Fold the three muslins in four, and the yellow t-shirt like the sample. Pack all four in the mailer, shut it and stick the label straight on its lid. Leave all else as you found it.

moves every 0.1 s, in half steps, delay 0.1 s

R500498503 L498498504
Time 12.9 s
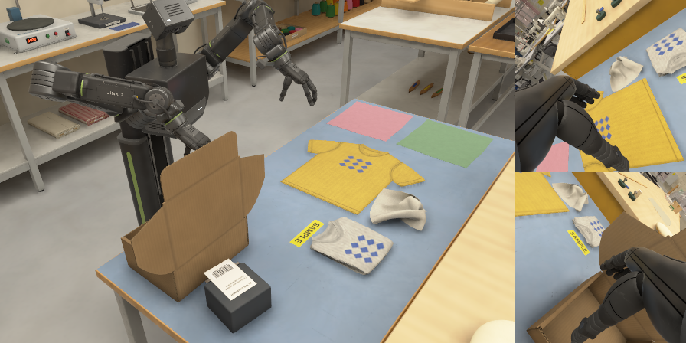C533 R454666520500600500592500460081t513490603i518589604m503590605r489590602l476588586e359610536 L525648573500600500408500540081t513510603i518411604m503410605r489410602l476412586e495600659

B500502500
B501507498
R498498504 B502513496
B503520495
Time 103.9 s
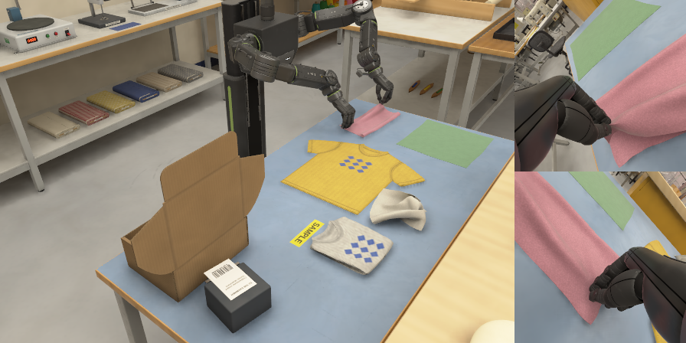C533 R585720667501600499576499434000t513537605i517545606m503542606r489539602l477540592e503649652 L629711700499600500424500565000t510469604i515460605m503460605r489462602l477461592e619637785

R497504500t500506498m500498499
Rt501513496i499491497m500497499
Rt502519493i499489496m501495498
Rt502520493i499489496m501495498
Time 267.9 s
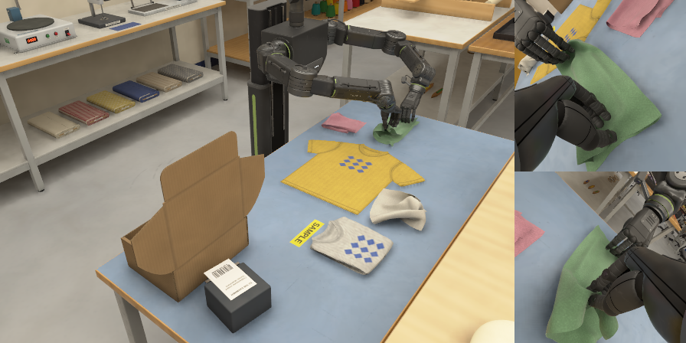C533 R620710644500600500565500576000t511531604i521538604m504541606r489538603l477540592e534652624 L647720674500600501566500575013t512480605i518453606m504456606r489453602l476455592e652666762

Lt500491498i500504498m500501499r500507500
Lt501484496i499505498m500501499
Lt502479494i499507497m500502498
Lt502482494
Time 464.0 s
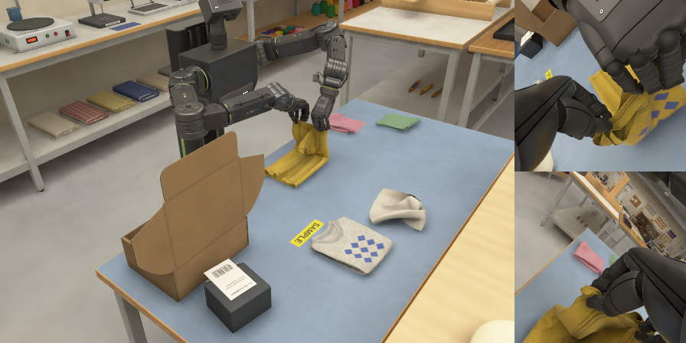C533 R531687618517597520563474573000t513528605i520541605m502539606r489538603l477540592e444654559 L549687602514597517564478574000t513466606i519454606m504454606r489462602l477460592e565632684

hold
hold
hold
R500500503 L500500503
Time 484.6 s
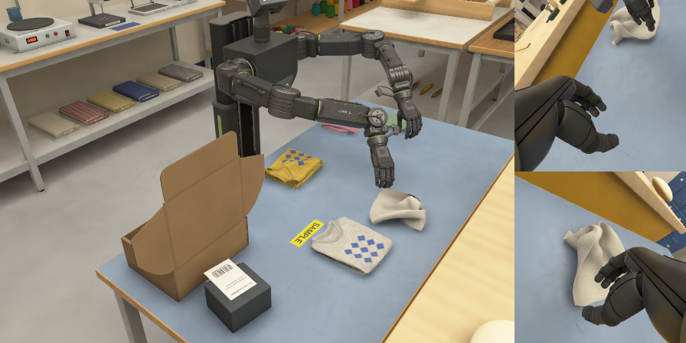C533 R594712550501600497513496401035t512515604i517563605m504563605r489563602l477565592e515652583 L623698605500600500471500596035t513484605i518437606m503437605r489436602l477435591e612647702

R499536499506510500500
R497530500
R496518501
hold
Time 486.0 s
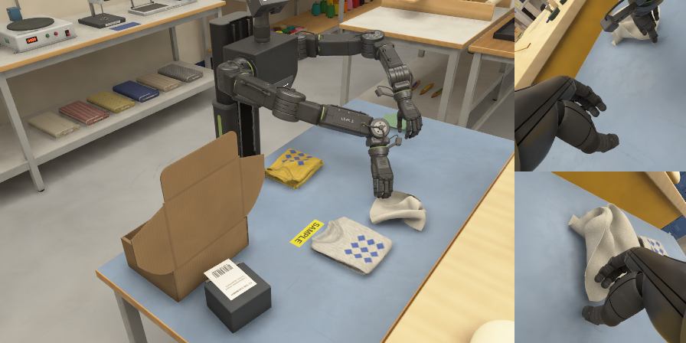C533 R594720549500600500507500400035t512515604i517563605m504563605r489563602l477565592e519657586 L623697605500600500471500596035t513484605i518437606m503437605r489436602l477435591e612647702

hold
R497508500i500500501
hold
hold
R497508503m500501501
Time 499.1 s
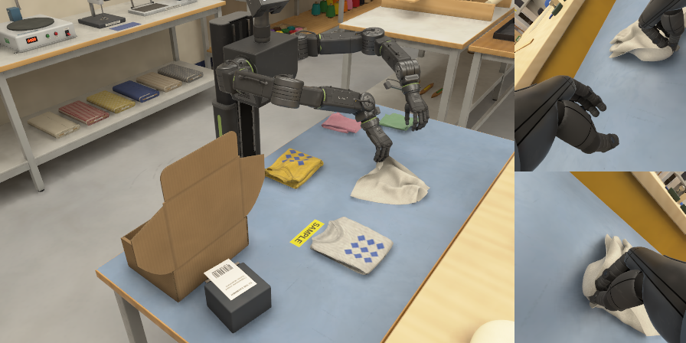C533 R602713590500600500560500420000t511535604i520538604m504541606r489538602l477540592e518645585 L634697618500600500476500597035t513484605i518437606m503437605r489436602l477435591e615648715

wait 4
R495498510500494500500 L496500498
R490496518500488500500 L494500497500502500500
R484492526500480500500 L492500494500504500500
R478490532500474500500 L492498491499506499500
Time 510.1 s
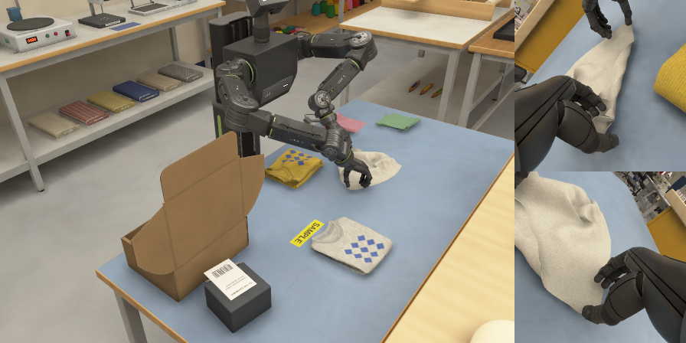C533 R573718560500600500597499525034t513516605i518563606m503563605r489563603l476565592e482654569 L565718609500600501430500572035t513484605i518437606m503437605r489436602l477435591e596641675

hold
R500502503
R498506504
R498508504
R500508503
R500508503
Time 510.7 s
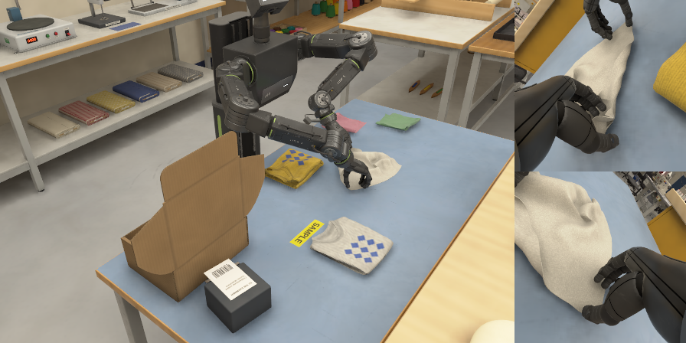C533 R573719560500600500597499525034t513516605i518563606m503563605r489563603l476565592e482654569 L565718609500600500430500572035t513484605i518437606m503437605r489436602l477435591e596641675

R500508503
R500510503
hold
hold
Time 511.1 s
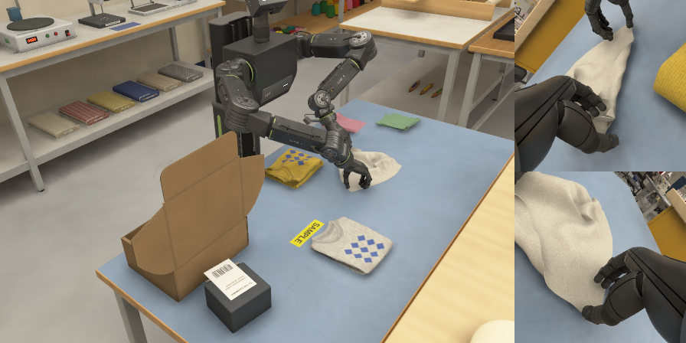C533 R573720560501600500597499525034t512516605i518563606m503563605r489563603l476565592e482655569 L565718609500600500430500572035t513484605i518437606m503437605r489436602l477435591e596641675

R499508501
Ri500501500
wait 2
R500506503
R500504503500498503500 L500500500
R503500503 L501500499
R504498504i500501500m500501501 L501500499
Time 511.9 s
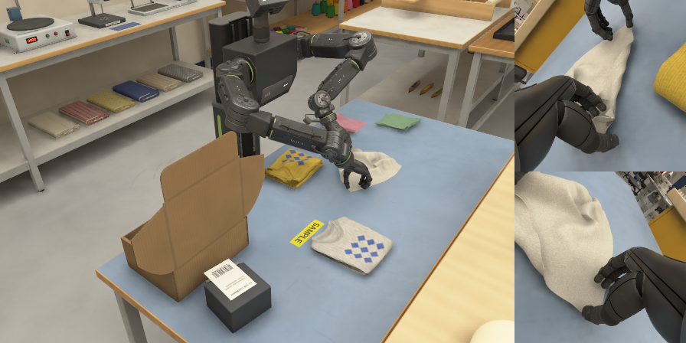C533 R573720560500600500597500526034t513516605i518563605m503562605r489563603l476565592e482655569 L565719609500600500430500572035t513484605i518437606m503437605r489436602l477435591e596641675

R505498506 L501500499
R507498507
R507498507 L500500500
R505498506i500499500
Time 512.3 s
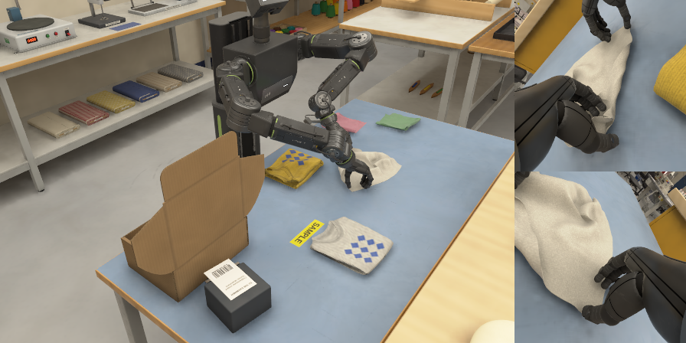C533 R574720560499600500597501526034t513516605i518563605m503562605r489563603l476565592e483655569 L565719608500600500430500572035t513484605i518437606m503437605r489436602l477435591e596641675

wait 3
R500502503
R500504503
R500508503
R498510504
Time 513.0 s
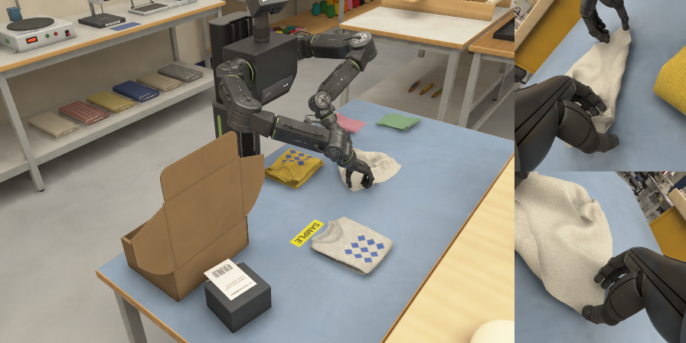C533 R575720561500600500597500526034t513516605i518562605m503562605r489563603l476565592e484655569 L565719608500600500430500572035t513484605i518437606m503437605r489436602l477435591e596641675

Rm501502500
Ri500501500
R499508501
hold
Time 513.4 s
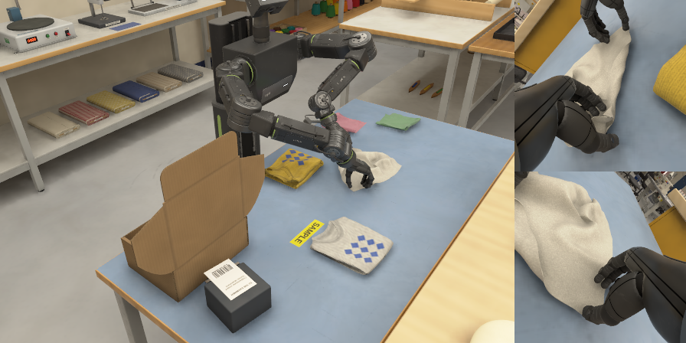C533 R575720561500600500597500526034t512516605i517562605m504563605r489563603l476565592e484655569 L565719608500600500430500572035t513484605i518437606m503437605r489436602l477435591e596642675

Rm500502501
Rm499502501
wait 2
Rt500505500i500496500m500496500r500494500l500495500
hold
R499506501i500496500m500496500r500494500l500495500
Rt500505500i500496500m500496500r500494500l501495500
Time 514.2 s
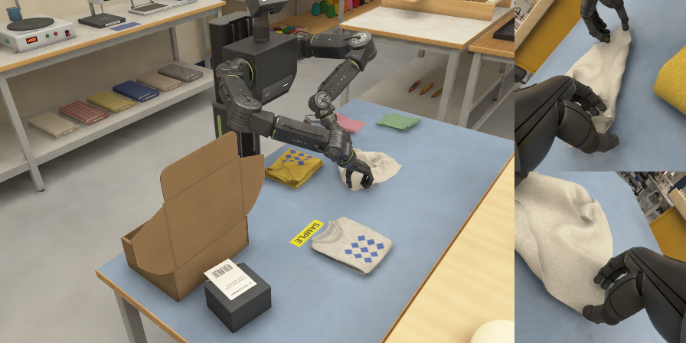C533 R575720561500600500597500526031t512517605i518560605m504560605r489559603l476561592e484655569 L565719608500600500430500572035t513484605i518437606m503437605r489436602l477435591e596642675

Rt500505500i500496500m500496500r500494500l501495500
R500508503t500506500i500496500m500496500r500494499l500495500
Rt500506499i500496500m500496500r500494499l500495500
Rt501507499i500496500m500496500r500494500l500495500
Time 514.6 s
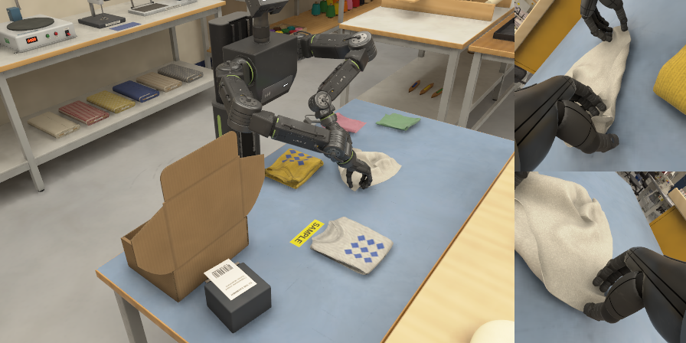C533 R575720561499600500597501526024t512520605i518557605m504556605r489553603l477556592e484655569 L565719608500600500430500572035t513484605i518437606m503437605r489436602l477435591e596642675

R500506503i500496500m500496500l500495500
Rt501505500i500496500m500496500r501495500l500495500
R496508501i500496500m500496500r501494500l500495500
R496508501t500504500i500496500m500496500r500494500l500495500
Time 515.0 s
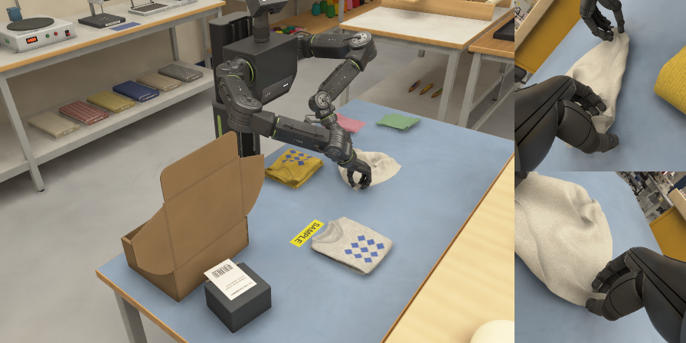C533 R575720561500600500597500526012t513526604i517552605m504551605r489545602l477549592e484655569 L566719608500600500430500572035t513484605i518437606m503437605r489436602l477435591e596642675

Rt500504500i500496500m500496500r500495500l500495500
Rt500504500i500496500m500496500l500494500
Rt500505500i500496500m500496500
Rt500505500i500495500m500496500
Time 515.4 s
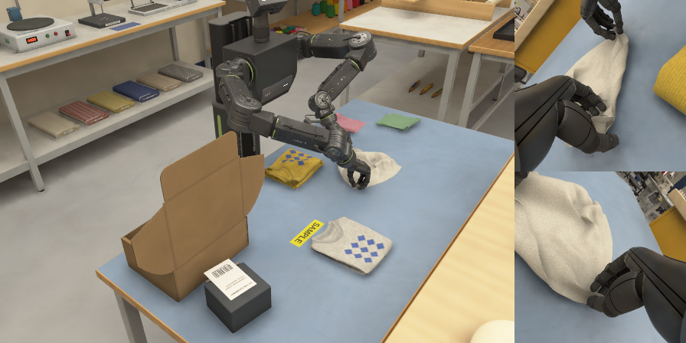C533 R575720561500600500597500526004t513530604i517547605m504546605r490539603l476542592e484655569 L565719608500600500430500572035t513484605i518437606m503437605r489436602l477435591e596641675

Rt500506500i500495500m500496500
Rt500501500i500494499m500495500
R499508501t500503499m500496500
Rt501512496i499494497m500497498
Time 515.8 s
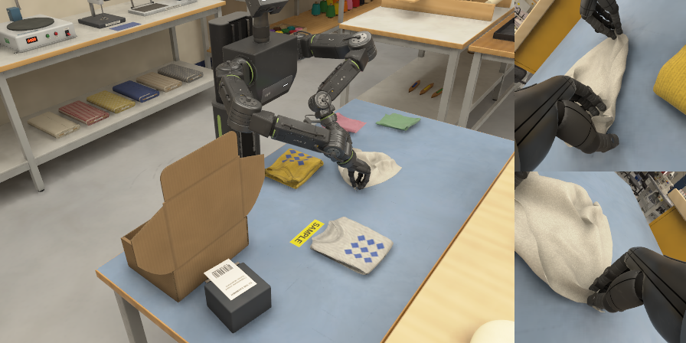C533 R575720561500600500597500526000t512531606i518544606m503542606r490538602l476540592e484655569 L565719608500600500430500572035t513484605i518437606m503437605r489436602l477435591e596642675

Rt502520493i499491496m500496497
Rt503526490i499488495m500495497
hold
Rm501494497
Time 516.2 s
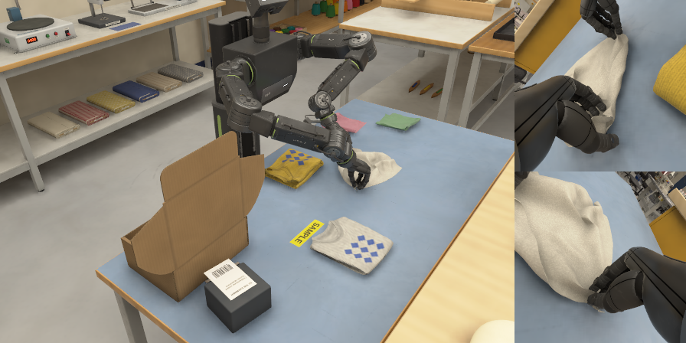C533 R575720561499600500597501526000t513532605i518543606m503542605r490538602l476540592e484655569 L565719608500600500430500572035t513484605i518437606m503437605r489436602l477435591e596642675

Rm501493497
Rt502524490
Lt500493500i500506500m500505500r500505500l500506500
Rt502525490i496488495
Lt500494500i500506500m500505500r500505500l500506500
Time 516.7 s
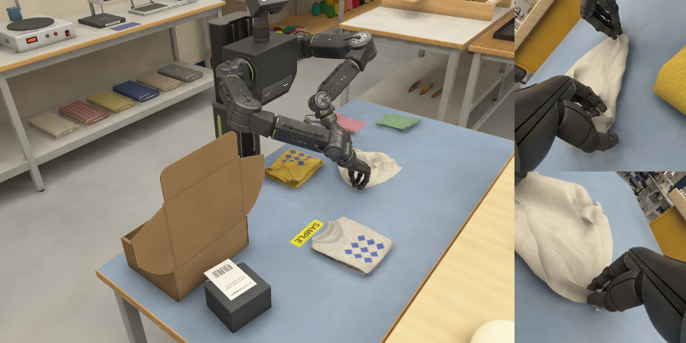C533 R575720561499600500597501526000t513532605i520542606m502541605r490538602l476540592e484655569 L565719608500600500430500572029t513481605i518440606m503439605r489439602l476438591e596642675

Lt500494500i500507500m500505500r500505500l500506500
Ri497487495m502493497 Li500506500m500505500r500505500
Rt502525490 Lt500494500i500507500m500505500r500505500l501505500
Lt500494500i500507500m500505500r500505500l501505500
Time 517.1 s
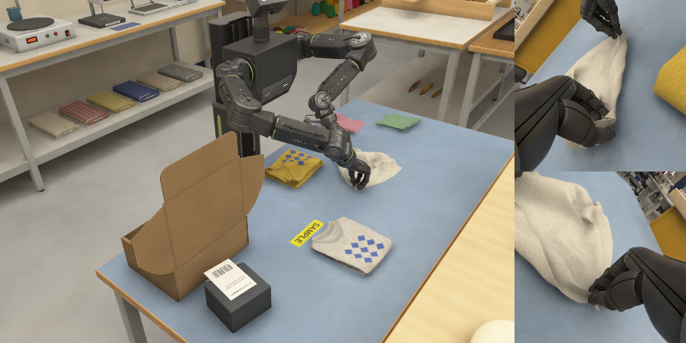C533 R575720561499600500597501526000t512533605i516543606m502540605r490538602l476540592e484655569 L565719608500600500430500572015t513474605i518448606m503446605r489445602l476445591e596642675

Lt500494500i500507500m500505500r500505500l500505500
Ri502485494 Lt500494499i500507499m500506499r500505500l500504500
Lt499494500i500507499m500506500r500505500l500504500
Lt499494500i500506499m500505500r500505500l500505500
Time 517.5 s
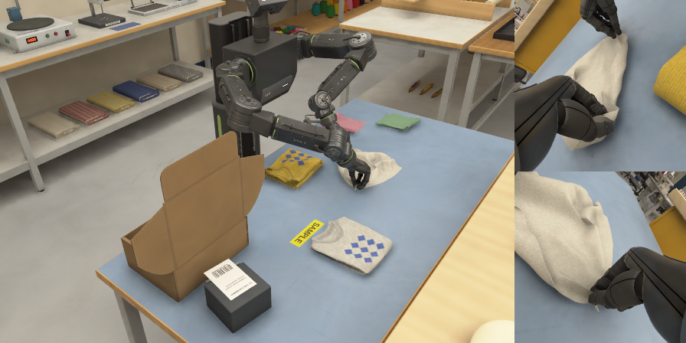C533 R575720561500600500597500526000t512534606i515544606m502541606r490538602l476540592e484655569 L565719608500600500430500572001t513468605i518456606m503452605r489451602l477450592e596642675

Lt500493499i500506498m500505500r500505500l500505500
Lt500492499m500506500r500505500l500505500
Lt500494498i499503499m500506499r500505500l500505500
Lt501490497i499505498m500502498r500505500l500504500
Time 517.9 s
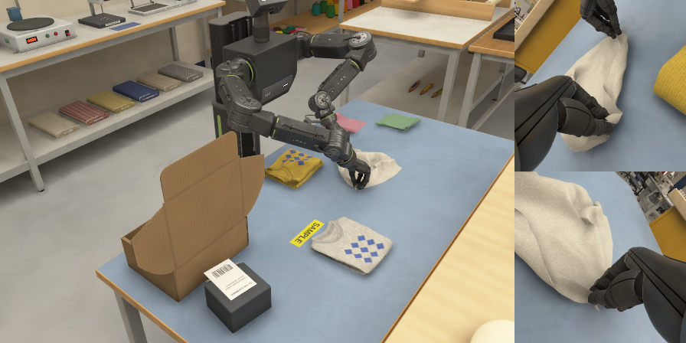C533 R575720561500600500597500526000t512534606i516544606m502541606r490538602l476540592e484655569 L565719608500600500430500572000t512469606i518458605m503457607r489458602l476457592e596642675

Lt502480494i499509496m501505497
Lt503473491i498513495m501507497
Lt503470489i498514494m501507497
Li496513494
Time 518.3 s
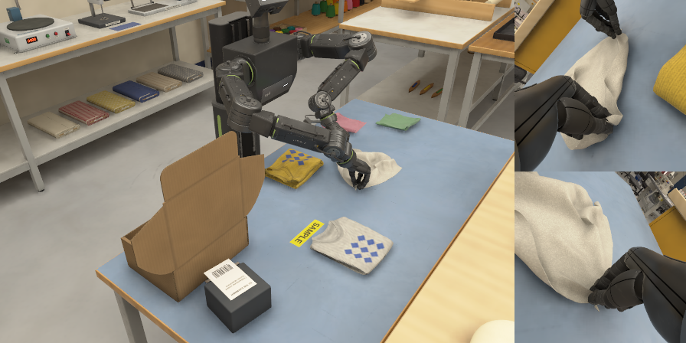C533 R575720561500600500597500526000t512534606i516544606m502541606r490538602l476540592e484655569 L565719608500600500430500572000t511467606i521459605m504458606r489462602l476460592e596642675

hold
hold
Lm500508496
hold
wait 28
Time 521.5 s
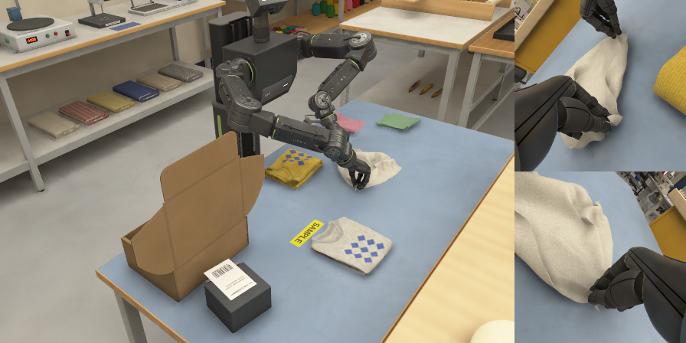C533 R575720561500600500597500526000t512534606i516544606m502541606r490538602l476540592e484655569 L565719608500600500430500572000t510467606i520459605m504457606r489462602l476460592e596642675

hold
hold
hold
hold
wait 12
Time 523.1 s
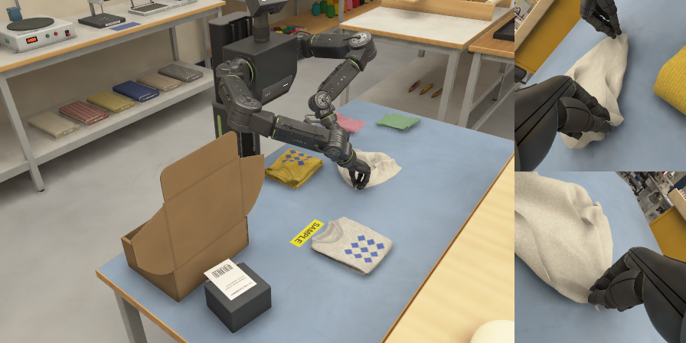C533 R575720561500600500597500526000t512534606i516544606m502541606r490538602l476540592e484655569 L565719608500600500430500572000t510466606i520459605m504457606r489462602l476460592e596642675

hold
hold
hold
hold
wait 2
